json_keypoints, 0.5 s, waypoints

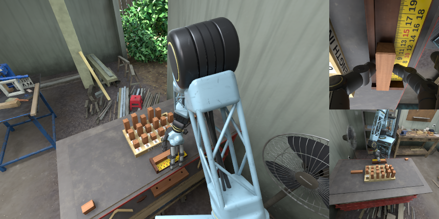R 515 178 64, -19 29 -94, -86 -51 2, 28, tips 0 -27 175, 30 94 176, 0 25 178, -30 94 177. Base. Camera 24 202 822, 76 -1 -65, -2 -100 0
{"arm": {"points": [537.7, 143.2, 176.1, 535.9, 190.4, 63.2, 494.2, 165.9, 64.0], "thumb": [0.0, -26.6, 175.2], "index": [30.3, 94.3, 176.1], "middle": [0.0, 25.1, 177.8], "ring": [-30.3, 94.3, 176.6]}, "base": [0.0, 0.0, 0.000]}

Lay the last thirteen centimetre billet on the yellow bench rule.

{"arm": {"points": [549.8, 120.3, 168.0, 543.6, 182.3, 62.0, 496.8, 154.8, 62.5], "thumb": [0.0, -30.2, 174.2], "index": [30.3, 95.0, 176.0], "middle": [0.0, 27.8, 176.7], "ring": [-30.3, 94.1, 176.7]}, "base": [-0.1, 0.0, 0.000]}
